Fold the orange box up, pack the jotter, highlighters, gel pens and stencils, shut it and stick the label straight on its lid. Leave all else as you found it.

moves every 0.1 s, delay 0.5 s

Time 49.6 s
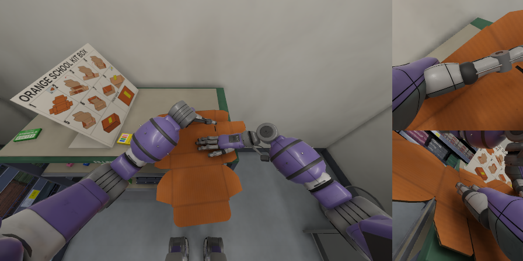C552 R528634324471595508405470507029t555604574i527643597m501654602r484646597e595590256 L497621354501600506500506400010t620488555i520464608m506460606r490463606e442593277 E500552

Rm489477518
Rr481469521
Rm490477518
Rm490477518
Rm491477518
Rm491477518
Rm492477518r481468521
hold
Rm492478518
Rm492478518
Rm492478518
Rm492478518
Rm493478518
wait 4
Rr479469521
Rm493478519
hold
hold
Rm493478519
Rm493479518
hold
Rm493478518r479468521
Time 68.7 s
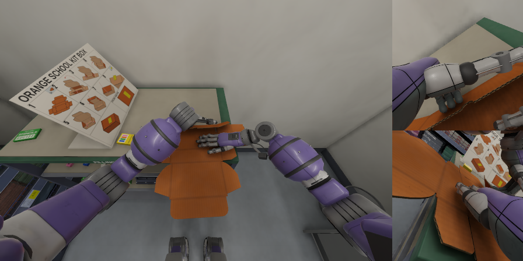C552 R529635327475597506405474515030t555604574i527643597m505654601r483645597e594590257 L497619353501600508506508401012t620488555i520461608m505463605r490464602e442593276 E500552

Ri501495506r500498502 Li498508498
hold
Rr499499501 Li498509496
Rr499498502 Li499510493
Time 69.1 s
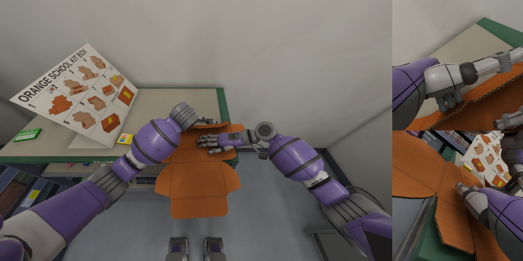C552 R529635327475597506405474515030t555604574i527643597m504654601r482645597e594590257 L497619353501600508506508401012t620488555i520460610m505463605r490464602e442593277 E500552

Ri501495505 Li500511491
Ri501496505 Li500512489
Rr500498502 Li501512488
hold
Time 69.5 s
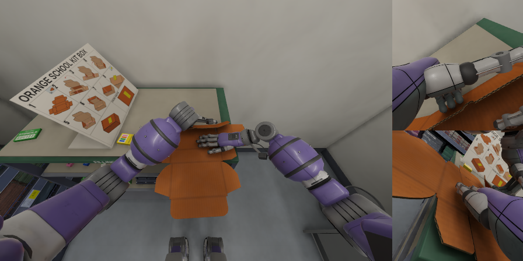C552 R529635327475597506405474515030t555604574i527644597m504654601r482645597e594590257 L497618353501600509506508401012t620488555i520460611m505463605r490464602e442593277 E500552

Li500511490
Li498510493
Ri501495505 Li498508497
Ri501496504 Li498508498
Ri501495504m501472522 Li497508498
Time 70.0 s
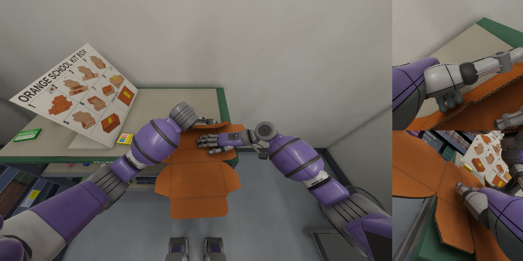C552 R529635327475597506405474515030t555604574i527644597m504654601r482645597e594590257 L496619353501600508506508401011t620488555i520461609m505463605r490464602e442593276 E500552

Ri501496503r500498503 Li498508498
Ri500495504
Ri500494505 Li500509496
Ri500496504r500498502 Li500509494
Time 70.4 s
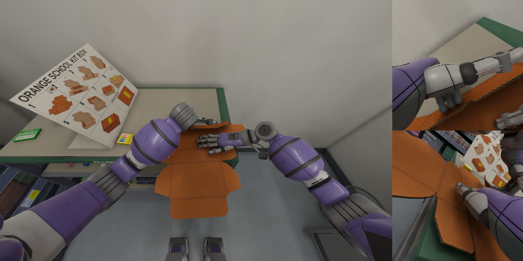C552 R529635327475597506404474515030t555604574i527644597m504654601r482645597e594590257 L497619352501600508506508401011t620488555i520463607m505463605r490464602e442593277 E500552

Ri501497503r500497502 Li501509493
Ri501498503 Li502509491
Rr500498502 Li501508491
Ri500497504m501473522 Li500507491
